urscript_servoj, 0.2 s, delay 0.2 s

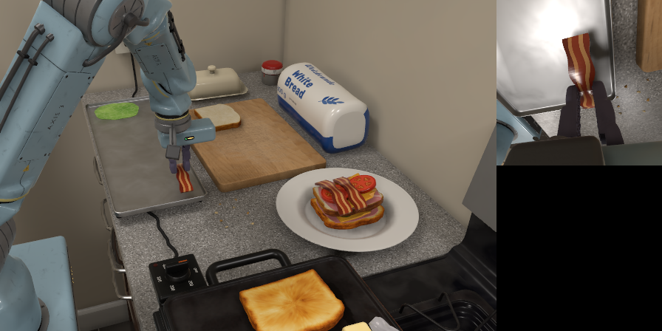R joints 14 31 57 122 -51 53 -37, 413 200 66, 1 1 -100, 100 -2 1, 14. Torso joints 525. Base. Camera 226 -695 626, 30 80 -52, 94 -35 1
servoj([0.2463, 0.5328, 0.9901, 2.1333, -0.8838, 0.9242, -0.6463])
rq_move(205)
set_torso([0.525])
set_base([0.000, 0.000, 0.0000])

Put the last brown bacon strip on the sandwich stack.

servoj([0.2882, 0.5051, 1.0249, 2.0973, -0.8481, 0.9866, -0.7285])
rq_move(207)
